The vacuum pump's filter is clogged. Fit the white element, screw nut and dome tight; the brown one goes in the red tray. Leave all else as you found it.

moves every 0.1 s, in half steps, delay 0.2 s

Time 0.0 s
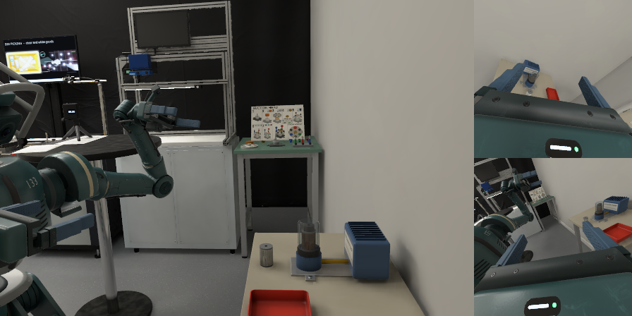C511 R430547393541507591591508458110e368607350 L467519504590507457462462416110e428581564

hold
R500496500 L500496500
R500482500e500482500 L500484500e500482500
R500466500e500466500 L500466500e500466500
R500452500e502452499 L500452500e499450503
R500448500e504450498 L500448500e496444506
R500450500e502450499 L500448500e497446503
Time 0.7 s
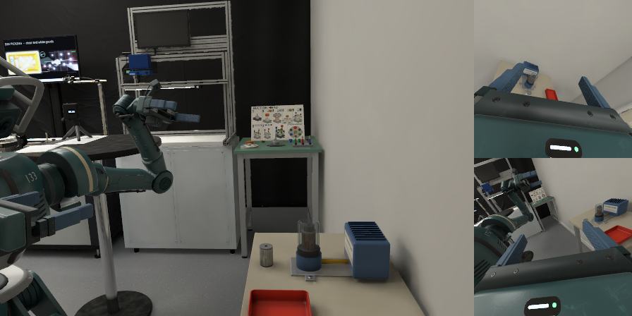C511 R430542393541507591591508458110e369603350 L467514504590506457462462416110e428577564

R500452500e500452500 L500450500e500452500
R500456500e500456500 L500456500e502456499
R500458500e500458500 L500460500e502460499
R500462500e498462501 L500462500e503464497
R500472500e493468503 L500472500e505478491
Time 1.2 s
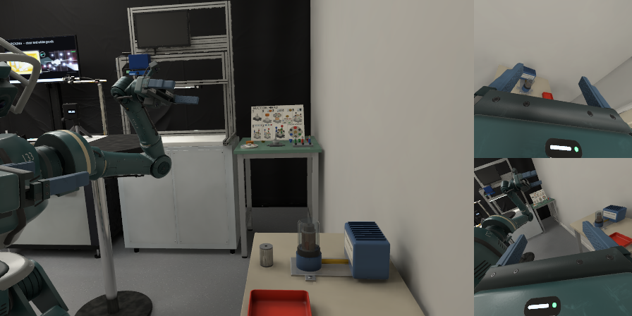C511 R430529393541507591591508458110e369590350 L467501504590507457462462416110e427563565

hold
hold
hold
hold
hold
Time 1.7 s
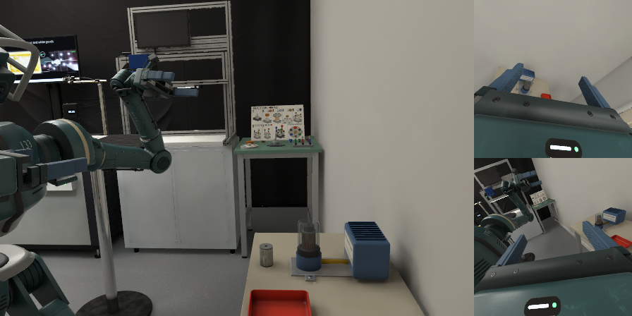C511 R430525393541507591591508458110e368584350 L467497504590507457462462416110e428559564

hold
B503504500
B507510500
B513517500
B517522500
B521527500
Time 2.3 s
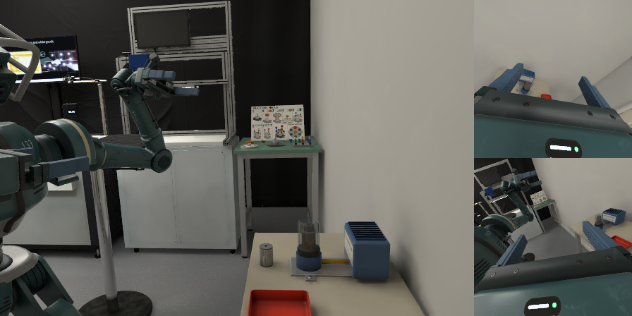C511 R431524394541507591591508458110e370584351 L468497505590506457462462416110e430558565

B524532501
B527535501
B528536501
B528536500
B526534500
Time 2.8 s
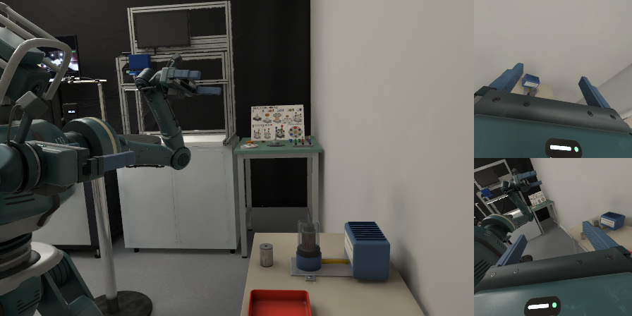C511 R448524403541507591591508459110e387584360 L485497514590507457462462416110e446558574

B525532500
B522529500
B519525500
B514519500
B509512501
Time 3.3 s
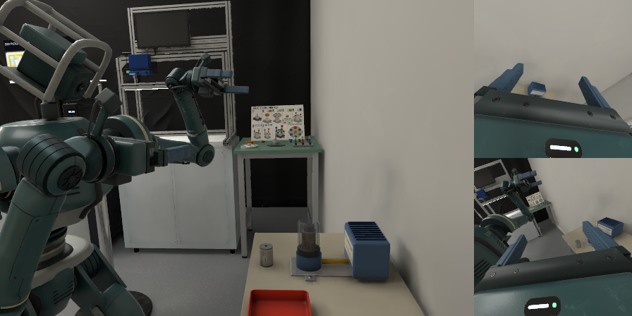C511 R468524413541507591591508459110e407584370 L505497524590507457462462416110e465558584

B504505500
hold
hold
hold
hold
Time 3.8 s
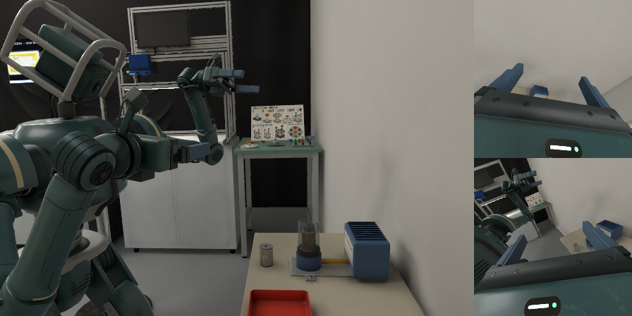C511 R474524416541507591591508459110e413584373 L511497527590507457462462416110e472559587

hold
Le507502492
Le516508486
Le521508479
R501502502 L501502497e519506480
R504506505498504501500 L505510491504502505500e511500491
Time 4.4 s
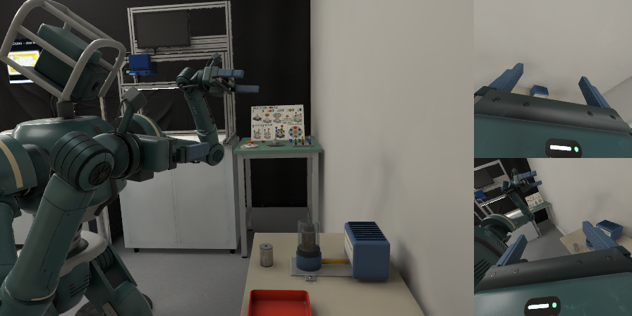C511 R474524416541507591591508459110e413584373 L511497527590506457462462416110e474560584

R510514513497508503500 L511524480509504509500
R518524520494512505500 L517542466515506518500
R527536530491518509500 L524558452520508524500
R534546540490524511500 L528566445525510526500
R539554546486530513500 L526568442525512526500
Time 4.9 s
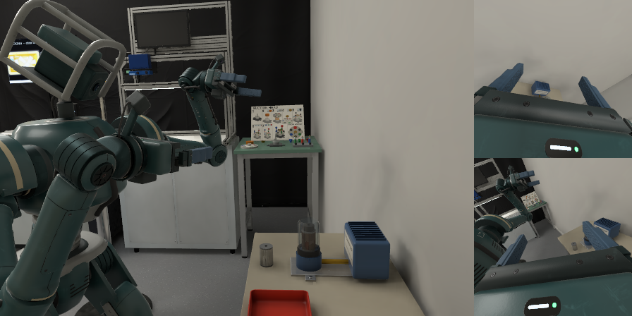C511 R476527418545510589588509454110e412585373 L513502523588515455463464414110e475558584

R542560549484532514500 L527570444523512527500e510462498
R545560550484532514500 L527570444524512529500e540486468
R545562550486532513500 L528570441526512528500
R542560549486532513500 L527570444526512528500
R540560548484530514500 L525568444526512528500
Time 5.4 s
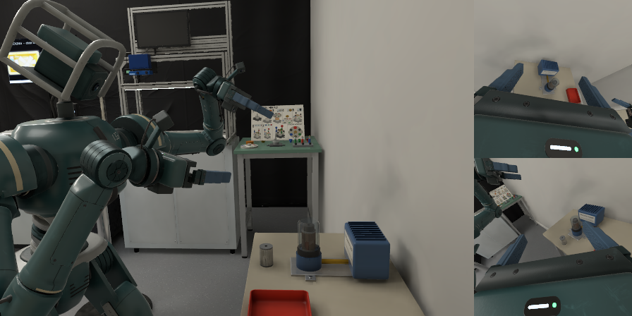C511 R487542430564527572572511432110e411587374 L521520508576546454462474411110e477549585

R540556548484530514500e540506539 L525568444524512529500
R537552542486528513500 L525568444524512529500e541500440
R531548539488526512500 L525568444526510528500e533488452
R528544533489524509500 L523566445525510526500e529478449
R525538530491522509500 L524566447525510526500e529484443
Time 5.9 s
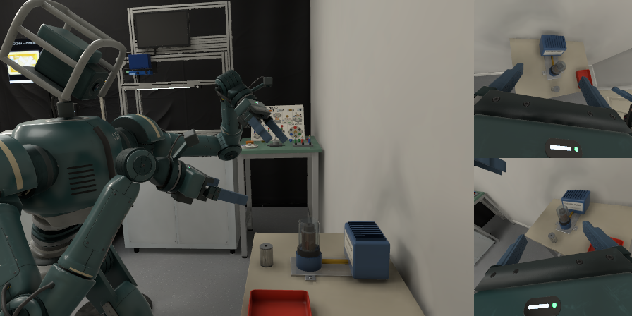C511 R497557443576543548550508414110e419589383 L528538494556573460458484411110e490551568

R524536529491520509500 L525566449523512527500e527482439
R521532526491516509500 L524566447524512529500e525476440
R516526521494514505500 L524564447524510529500e524478432
R514520516495512504500 L524562447525510526500e521474426
R511518515495510504500 L524562447523512527500e518476419
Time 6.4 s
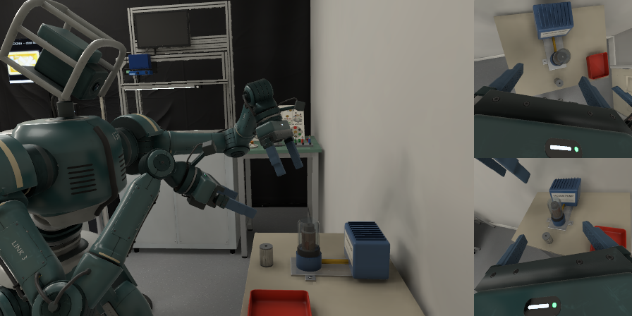C511 R504567451579553529532503405110e426589392 L535555480531592475451493413110e498545553

R510514513495506504500 L524558452522510525500e513490413
R506510508497504503500e509490500 L520552458521508521500e507490415
R504508505498504501500e508486490 L516544464517508518500e503484424
Re505484487 L513528474510506513500e499484445
R502504504 L509516485507504506500
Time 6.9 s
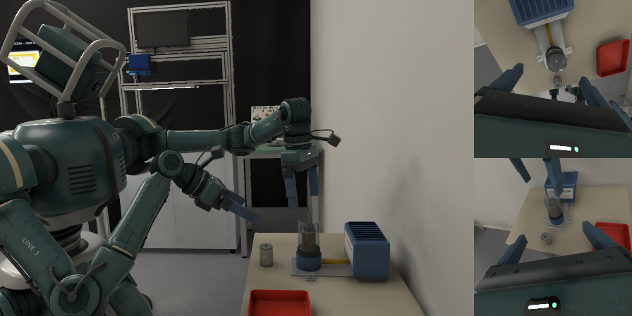C511 R507572454579557521525501403110e430588397 L541571467507600494445499417110e502541532

R502502504499500503500 L504506494503502503500
R502504504
R501502502500502500500
hold
hold
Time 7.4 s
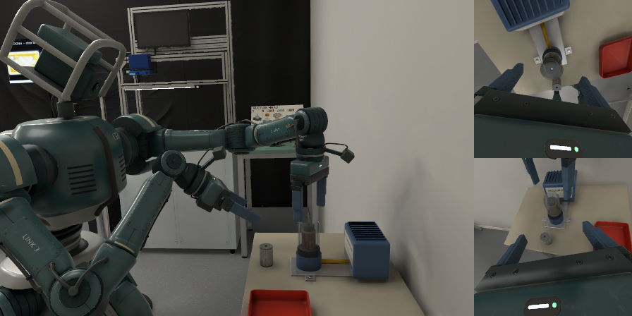C511 R507573455579558519523500403110e431586396 L543575463499600500442500419110e502539523

hold
hold
L498512501500510500462
L499524503500520500500
L498540505500530500500
L496550506500536500500
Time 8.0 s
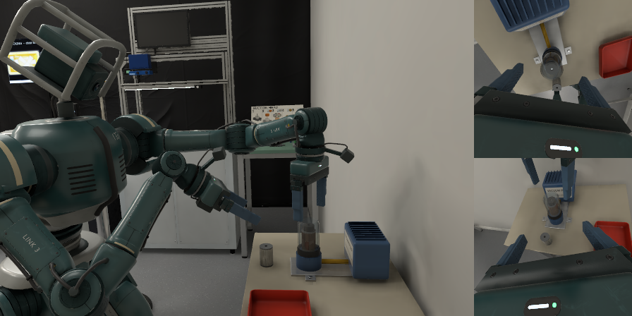C511 R507573455580558519522500403110e431586396 L543576463500600500440500420109e502539523

L496552506500540500500
L497546503500540500500
L500534500500534500500
L499524498498526501500
L500512500500514500500
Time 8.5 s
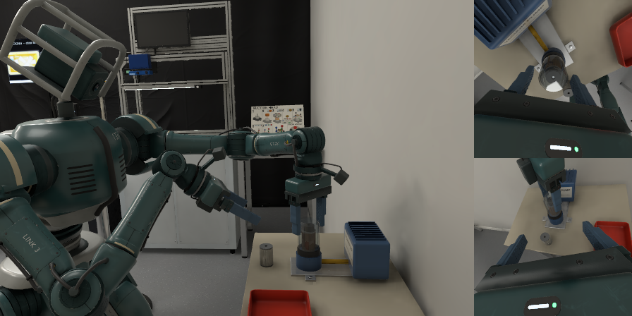C511 R507573455580558519522500403110e431586396 L542587464500600500418500443072e502544527

R501500502
hold
L500498500500500500460
L500498500498500501460
L500500500498500501460
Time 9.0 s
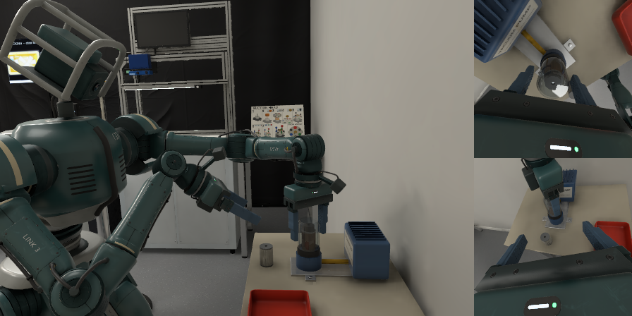C511 R507573455580558519522500403110e431586396 L542591464500600501412500453072e502546527

L500500500500500500460
L500500500500500500460
L500500500500500500490
L500500500502500499490
L500500500500500500490
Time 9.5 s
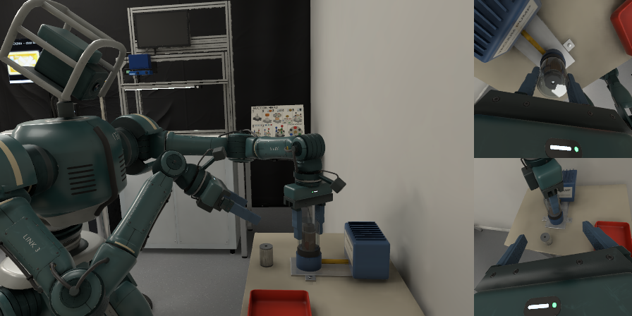C511 R507573455580558519522500403110e431586396 L542591464500600500412500453052e502546527

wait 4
L500500500502458499500
L500500500502418499500
L500500500502398499500
L500500500502394499500
L500500500502394499500
L500500500502398499500
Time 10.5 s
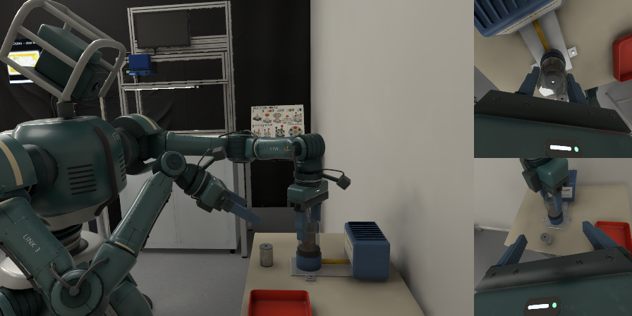C511 R507573455580558518522500403110e431586396 L542590464500600500441499419051e502546527

L501500502502398499500
L501500502502396499500
L501500502502398499500
L501500502502396499500
L501500502502396499500
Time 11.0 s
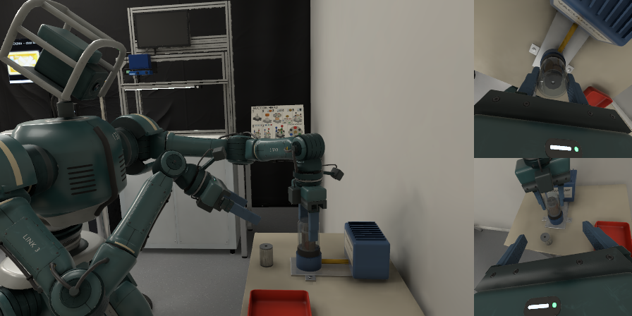C511 R507573455580558518522500403110e431586396 L542590464500600499530499405051e502548527

L501500502503396501500
L501500502503396501500
L501500502503396501500
L501500502503398501500
L501500502501404502500
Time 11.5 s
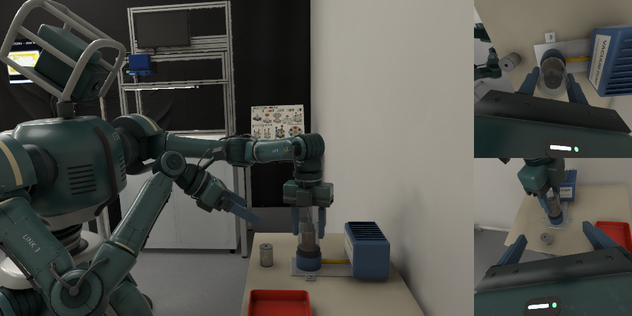C511 R507573455580558518522500403110e431586396 L542590464500600499594499467051e502549526

L501500502501438502500
hold
hold
hold
L501500502501500502510
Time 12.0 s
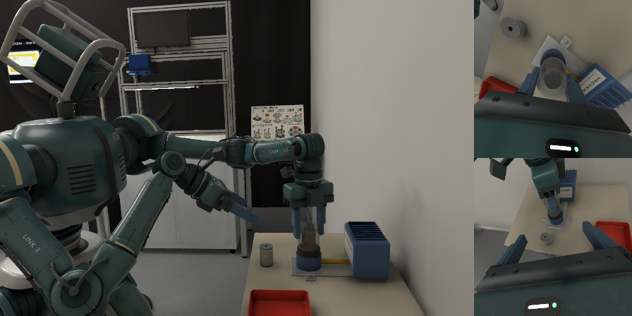C511 R507573455580558519522500403110e431586396 L542590464500600499595500530051e501550526

L501500502501500502508
hold
hold
L497500499500526500500
L500500500500570500500
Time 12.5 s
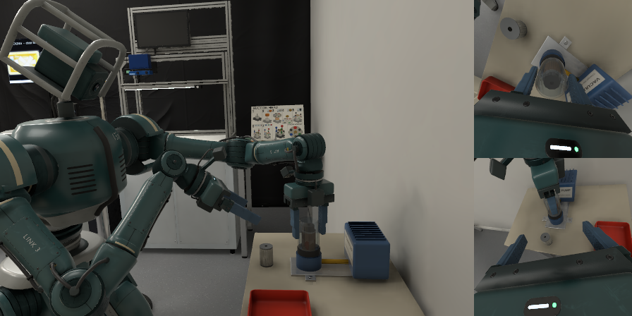C511 R507573455580558519522500403110e431586396 L542590464500600500595500531059e501550526

L500500500500602500500
L500500500500614500500
L500500500500616500500
L500498500500616500500
L500500500500616500500
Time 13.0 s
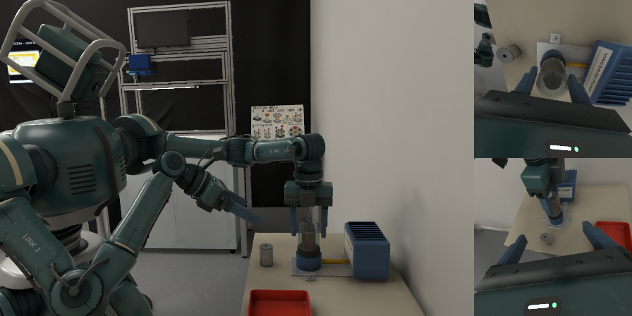C511 R507573455580558519522500403110e431586396 L542590464500600500595500469059e502549526

L500500500500618500500
L500500500500616500500
L500500500500616500500
L500500500500616500500
L500500500501616502500
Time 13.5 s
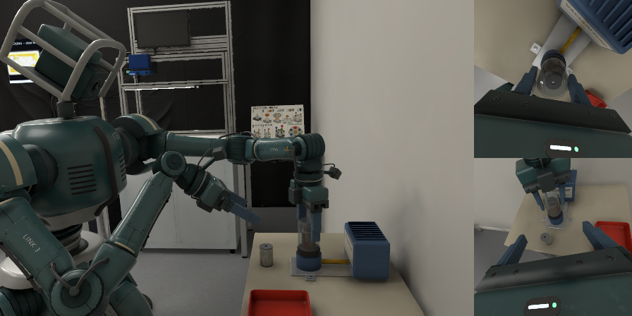C511 R507573455580558518522500403110e431586396 L542590464500600500521500402059e502547527

L500500500501616502500
L500500500498616501500
L500500500498616501500
L500500500500616500500
L499500498500616500500
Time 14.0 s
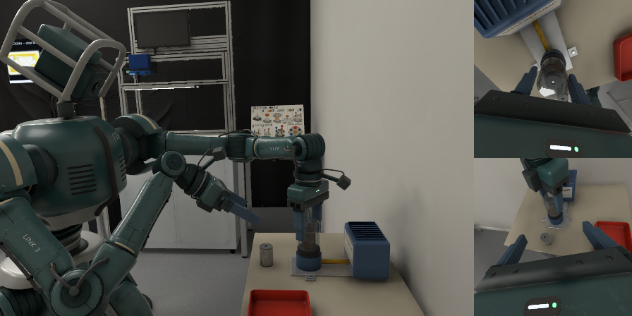C511 R507573455580558518522500403110e431586396 L542590464500600500419500441059e502545527

L500500500500614500500
L501500502500614500500
L500500500500616500500
L500500500501616502500
L500500500501618502500
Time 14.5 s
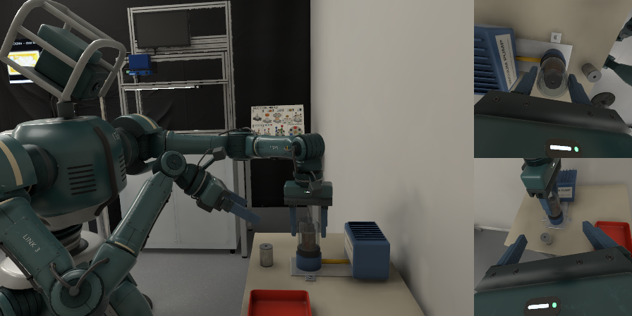C511 R507573455580558518522500403110e431586396 L542590464500600500405500531059e502544527

L500500500500616500500
L500500500498614501500
L500498500500616500500
L502500499500616500500
L500500500500592500500
